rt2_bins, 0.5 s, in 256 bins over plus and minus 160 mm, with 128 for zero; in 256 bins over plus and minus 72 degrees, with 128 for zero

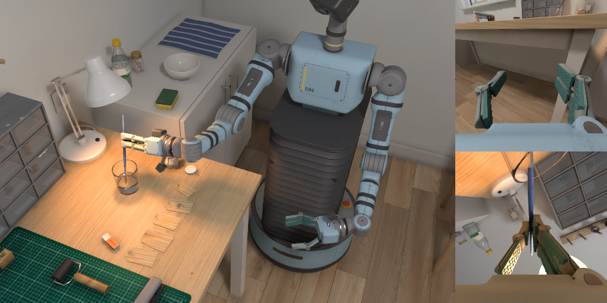R 545 -511 914, 1 -99 -17, 88 -8 47, 6. L 492 43 649, 47 -88 -7, -88 -47 0, 91. Camera 1392 184 1846, -68 -28 -68, -39 92 0

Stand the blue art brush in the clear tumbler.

0 132 129 113 128 130 128 255 128 128 128 128 128 128 62
